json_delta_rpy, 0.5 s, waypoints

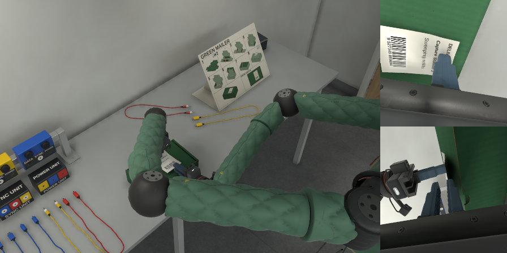R 733 310 102, 98 -1 -17, -17 0 -98, 13. L 843 313 89, 0 0 -100, 100 -1 0, 0. Base. Camera -3 925 1296, 52 -48 -71, -68 -73 0

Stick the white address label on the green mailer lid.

{"right": {"position": {"x": -76.7, "y": -36.7, "z": 38.7}, "rotation": {"roll": 0.0, "pitch": 0.0, "yaw": -0.1}}, "left": {"position": {"x": -6.7, "y": -0.7, "z": 8.5}, "rotation": {"roll": -0.1, "pitch": 0.0, "yaw": -0.1}}}
